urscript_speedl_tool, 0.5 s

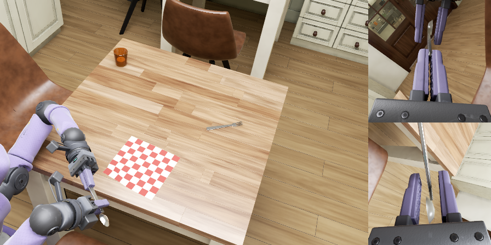R -139 856 514, 51 64 58, 58 -75 31, 19. L -178 851 577, 41 -4 -91, -60 74 -31, 2. Camera 1056, 6 72 69, 100 -8 0

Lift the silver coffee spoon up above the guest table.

speedl(in_tool([-0.001, 0.000, -0.015, 0.00, 0.00, 0.00]), a=5) # right
rq_move(129) # right
speedl(in_tool([0.000, 0.000, 0.000, 0.00, 0.00, 0.00]), a=5) # left
rq_move(254) # left
